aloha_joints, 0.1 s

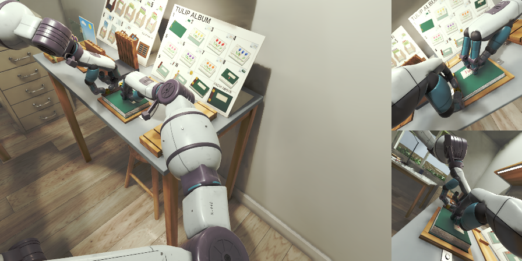R joints 97 23 -70 96 113 -41 -51, 652 241 44, -8 58 -81, -11 81 58, 0, tips 23 62 150, 35 69 156, 9 67 156. L joints 140 80 -113 135 51 -66 69, 607 331 41, 0 0 -100, -100 -9 0, 6, tips 28 -37 133, 27 -70 136, 9 -56 79. Torso joints 299. Base. Camera 369 -446 578, 48 54 -69, 78 -62 6
[2.450, 1.402, -1.969, 2.360, 0.898, -1.158, 1.212, 0.05, 0.028, -0.037, 0.133, 0.027, -0.070, 0.136, 0.009, -0.056, 0.079, 1.686, 0.397, -1.226, 1.676, 1.977, -0.718, -0.894, 0.00, 0.023, 0.062, 0.150, 0.035, 0.069, 0.156, 0.009, 0.067, 0.156, 0.299, 0.000, 0.000, 0.000]

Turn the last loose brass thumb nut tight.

[2.442, 1.438, -1.961, 2.331, 0.969, -1.031, 0.994, 0.00, 0.025, -0.048, 0.128, 0.029, -0.059, 0.129, 0.009, -0.056, 0.079, 1.684, 0.394, -1.232, 1.669, 1.974, -0.720, -0.896, 0.00, 0.021, 0.058, 0.152, 0.033, 0.061, 0.153, 0.009, 0.062, 0.153, 0.299, 0.000, 0.000, 0.000]
